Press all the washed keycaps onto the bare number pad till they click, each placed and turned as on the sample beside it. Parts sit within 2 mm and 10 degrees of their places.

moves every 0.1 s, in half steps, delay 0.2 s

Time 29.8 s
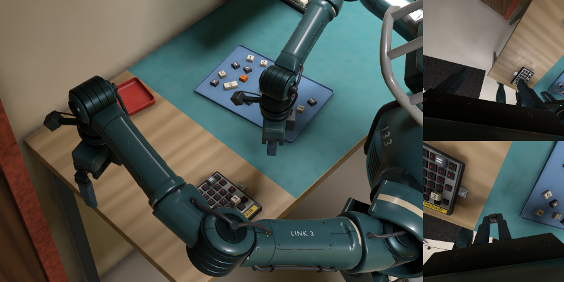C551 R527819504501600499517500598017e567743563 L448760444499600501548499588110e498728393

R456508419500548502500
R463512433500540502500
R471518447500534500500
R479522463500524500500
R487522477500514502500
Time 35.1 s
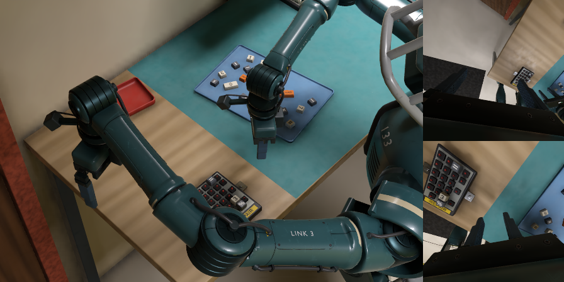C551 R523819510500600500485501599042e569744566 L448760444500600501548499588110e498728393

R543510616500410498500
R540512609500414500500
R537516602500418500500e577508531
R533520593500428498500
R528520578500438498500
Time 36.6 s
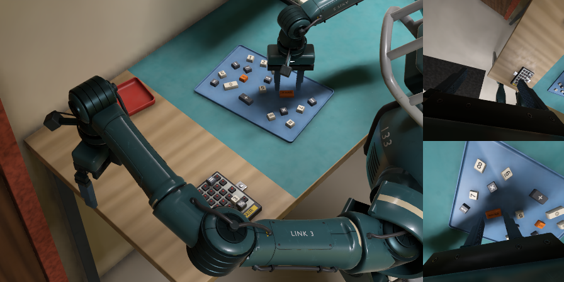C551 R542829562500600499400500500042e609752587 L448760444500600501548499588110e498728393

R500518500
R500510500
R500506500
hold
R500500500500500500489
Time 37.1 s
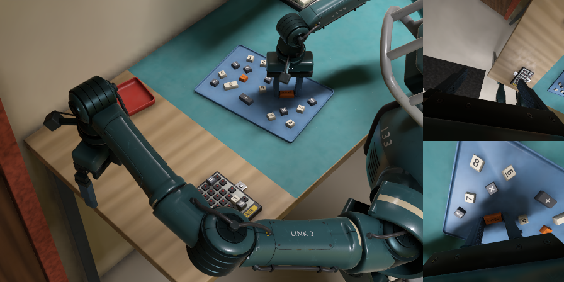C551 R542835562501600499400501500042e608754587 L448760444499600501548499588110e498728393

hold
hold
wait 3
R500490500
R500478498
R498470491500502500500
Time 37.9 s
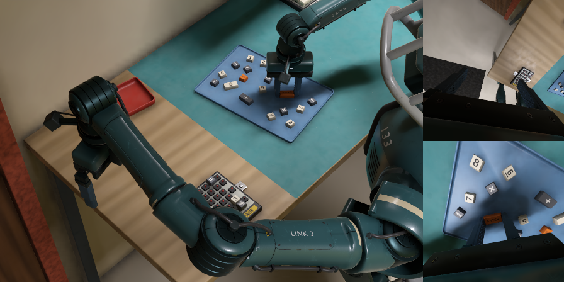C551 R542834562501600499400501500037e608755587 L448760444500600501548499588110e498728393

R494470480500506500500
R485472464500510500500e478484495
R479474446500514500500e461480490
R474476429500518500500
R471478418500522500500
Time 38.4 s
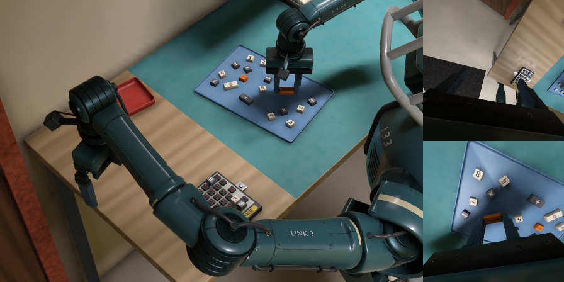C551 R540827558500600499400501504037e606752586 L448760444500600501548499588110e498728393

R466480409500524500500
R464484400498528500500
R462486394498530500500
R461488387500530500500e411486446
R461490387500530502500
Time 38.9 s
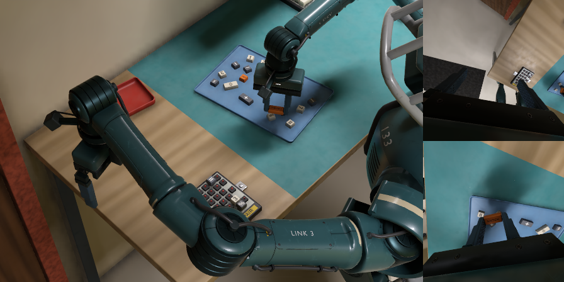C551 R532822535501600499403501525037e589748580 L448760444499600501548499588110e498728393

R461492387500530502500
R462498394498530500500
R463500398498528500500
R467504405500526502500
R470508412500524502500
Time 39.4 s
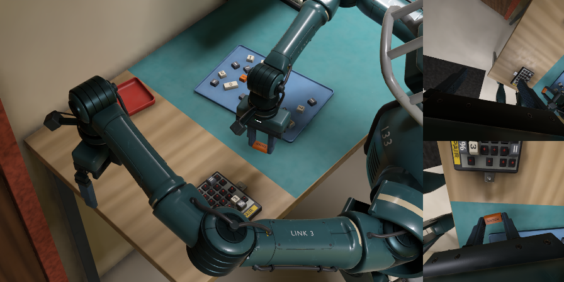C551 R522820505501600500414501551037e566747563 L448760444499600501548499588110e498728393

R473514427500520500500
R478516442500516500500
R485520458500512502500
R491522474500508502500
R497516487
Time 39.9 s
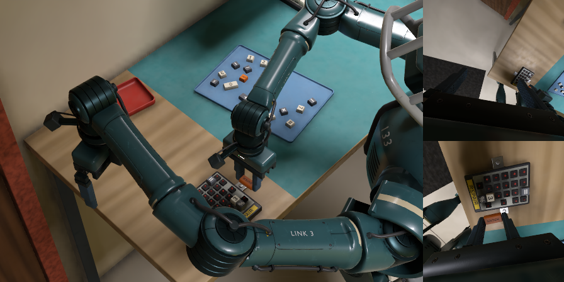C551 R514822484501600500427501568037e553750545 L448760444500600501548499588110e498728393

hold
hold
hold
R500504502
R500510502
R500514500
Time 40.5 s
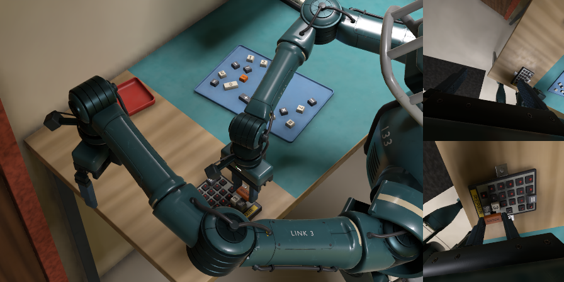C551 R513825480500600500429501570037e552752541 L448760444500600501548499588110e498728393

R500514500
R500510500
R500506500
hold
hold
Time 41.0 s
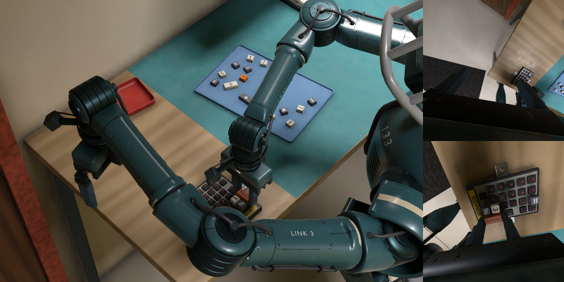C551 R513828480501600500429501570037e552753541 L448760444500600501548499588110e498728393

hold
R500500500500500500510
R500500500500500500503
R500494500
R500484500
R500482500
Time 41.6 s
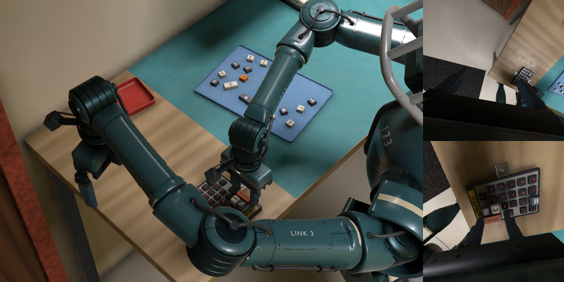C551 R513829480501600500429501570040e552753541 L448760444500600501548499588110e498728393

R498490498
hold
R498500498
hold
R500500500500500500460
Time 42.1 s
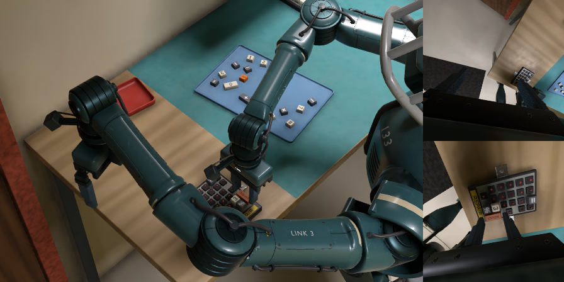C551 R512826480501600500429500570040e552752541 L448760444500600501548499588110e498728393

hold
hold
hold
hold
hold
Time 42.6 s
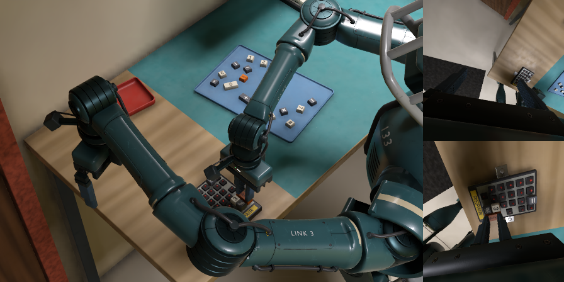C551 R512826480501600500429500570013e552752541 L448760444500600501548499588110e498728393

hold
hold
R500504500
R500510500
R500518500
R500522500e497502493
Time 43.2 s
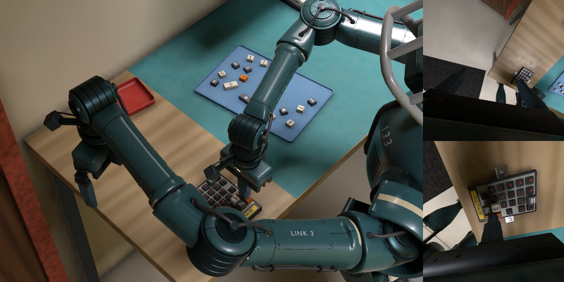C551 R512826480500600500429500570000e551753541 L448760444500600501548499588110e498728393

R500526500e497504493
Re498510498
hold
hold
hold
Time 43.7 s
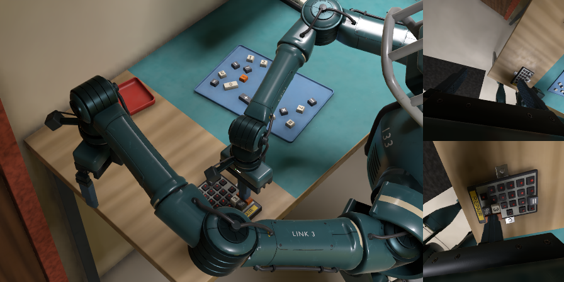C551 R512827480500600500429500570000e551752540 L449759444499600501548499588110e498728393

R500506500
R500490502500502498523
R504474511
R511466525500504500500
R519470545500510500500
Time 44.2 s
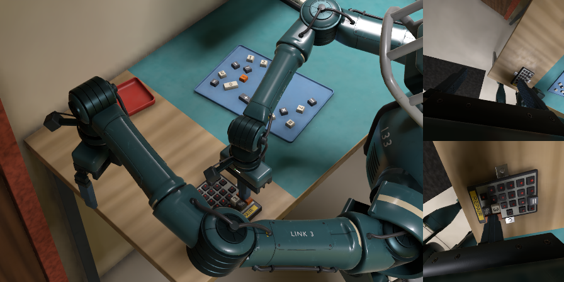C551 R512826480501600500430501571007e552750541 L448760444500600501548499588110e498728393

R525476565500514500500
R533484583500516500500
R539490594500518500500
R541494605500522500500
R544500612500524500500
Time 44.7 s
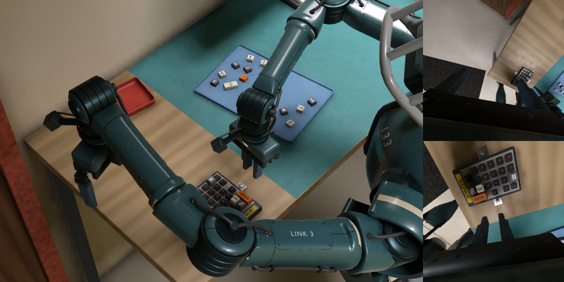C551 R518819494501600500437500577023e559746554 L448760444500600501548499588110e498728393

R547506614500524500500
R547510612500522498500e590498568
R544514608500522498500e586500555
R540518601500520498500e582510546
R536524590500518498500e572514536
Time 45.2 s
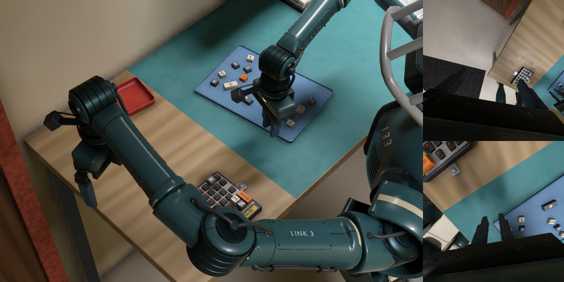C551 R530820523500600499455501589023e581745575 L448760444500600501548499588110e498728393

R531528574500516498500e556512524
R522532552502512500500
R513532534502506500500
R505520515
hold
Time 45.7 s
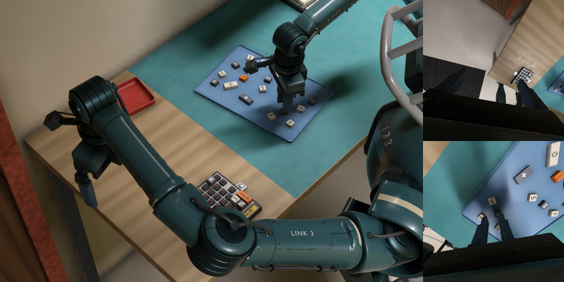C551 R539826545501600499469501595023e599748584 L448760444499600501548499588110e498728393

hold
R500500500
R500502500
R500516500
R500528500
R500528500
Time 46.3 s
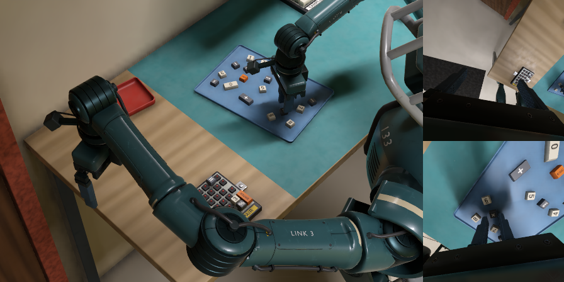C551 R539829547501600499470501595023e599750584 L448760444500600501548499588110e498728393

R500518500
R500510500
R500504500
R500502500
hold
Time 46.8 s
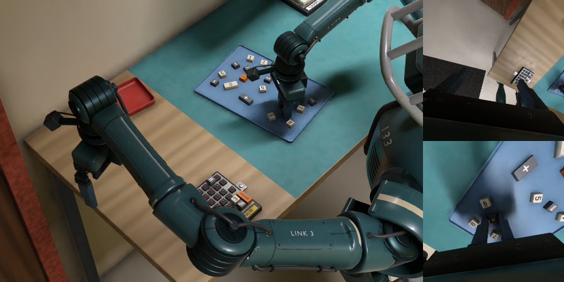C551 R540834547501600499470501595023e598752584 L448760444500600501548499588110e498728393

R500500500500498500489
hold
R500500500500500500500
hold
hold
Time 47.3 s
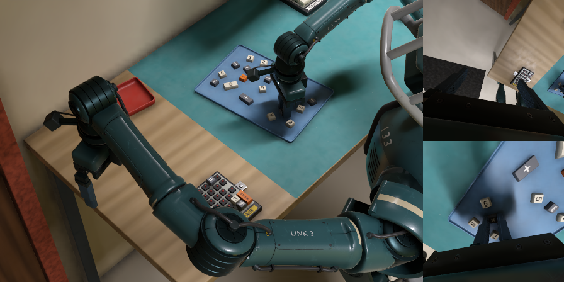C551 R540834547501600499469501595018e598752584 L448760444500600501548499588110e498728393

hold
R500490500
R498476500
R494468490500506500500
R487466477500512500500
R472466459500520500500
R457468444500530500500
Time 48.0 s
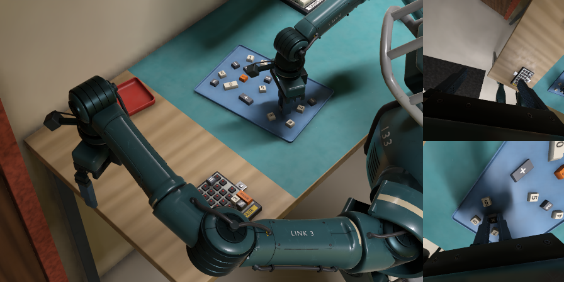C551 R539830546501600499471501596018e599751584 L448760444499600501548499588110e498728393

R448472427500538500500e426480464
R440476416500544500500e414480451
R432480406498548500500
R429484401498552500500
R430488399500554502500
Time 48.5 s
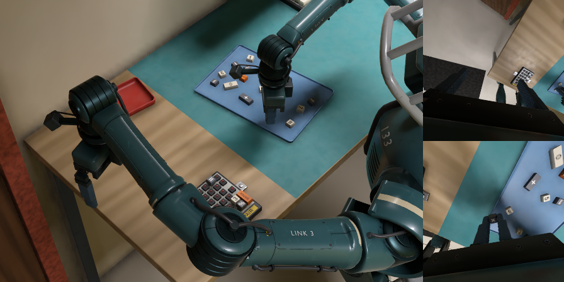C551 R526822527501600500505500600018e577746573 L448760444499600501548499588110e498728393

R432494399500552502500
R433500404500550502500
R437504411500548500500
R445510423500542500500
R454516437500534502500
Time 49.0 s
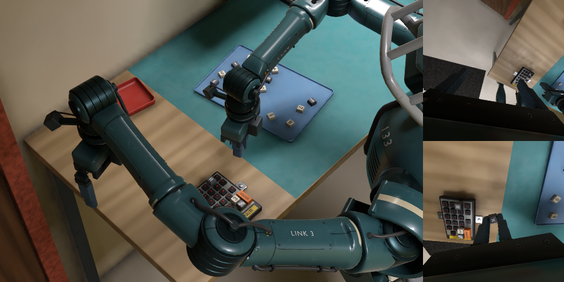C551 R509820503501600500547500588018e560747555 L448760444499600501548499588110e498728393

R468524456500524502500
R479528473500516502500
R488520487
R497506497500502500500
R500500502
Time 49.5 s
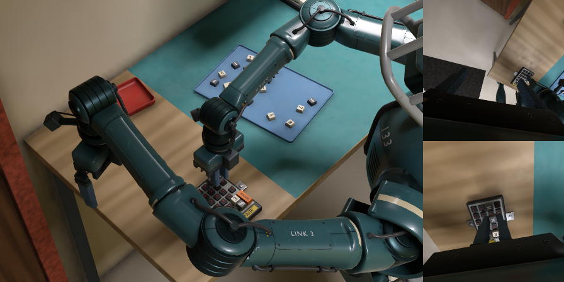C551 R498825488501600500570500572018e550752538 L448760444499600501548499588110e498728393

hold
R500502500
R500512500
R500520500
R500516500
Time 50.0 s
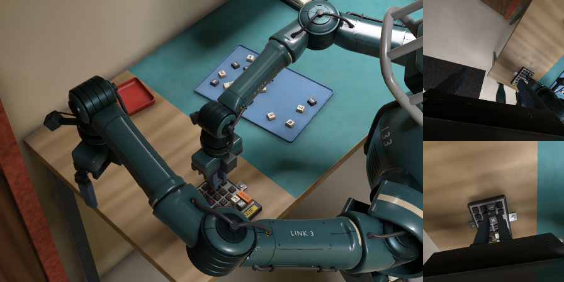C551 R497826488501600500571500571018e550753537 L448760444500600501548499588110e498728393

R500508500
hold
hold
R500500500500500500510
R500500500500500500503
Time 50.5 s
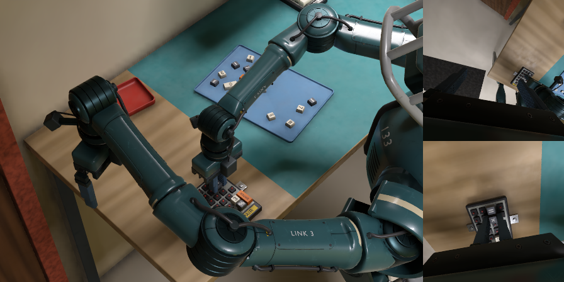C551 R497829488501600500570500571018e550754537 L448760444500600501548499588110e498728393

hold
R500490500
R500482500
R500484502
R497494503
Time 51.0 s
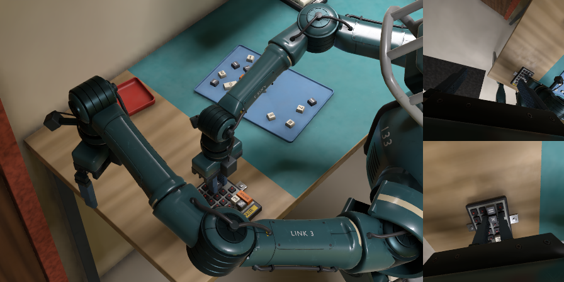C551 R497828487501600500570500571021e550754537 L448760444500600501548499588110e498728393

R497500503
hold
R500500500500500500479
hold
hold
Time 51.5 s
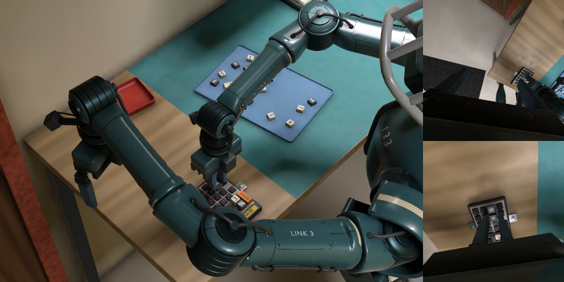C551 R497826488501600500570500571021e550753537 L448760444500600501548499588110e498728393

hold
R500502500
R500508500
R500514500
R500518500
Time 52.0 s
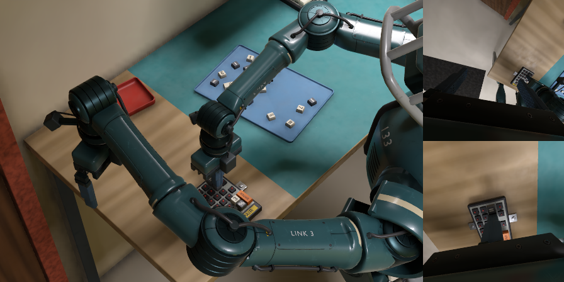C551 R497826488501600500571500571000e550753537 L448760444500600501548499588110e498728393

R500524500
R500526500
hold
hold
R500506500
